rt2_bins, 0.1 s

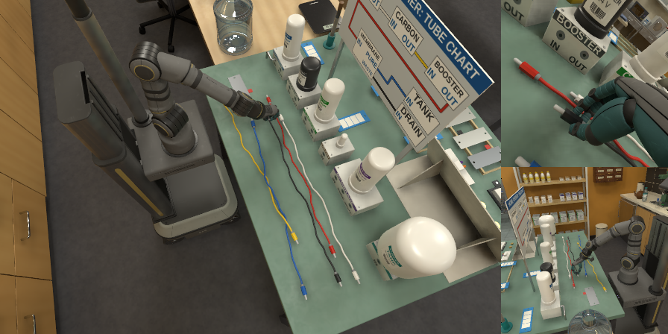R 418 -66 33, 5 14 -99, 100 -7 4, 8, tips 12 29 104, 20 50 105, 6 49 105. Base. Camera 126 -673 1043, 14 39 -91, 94 -34 0

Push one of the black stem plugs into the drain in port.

0 129 122 134 128 129 117 255 128 126 129 128 129 128 128 128 128 128 128 128
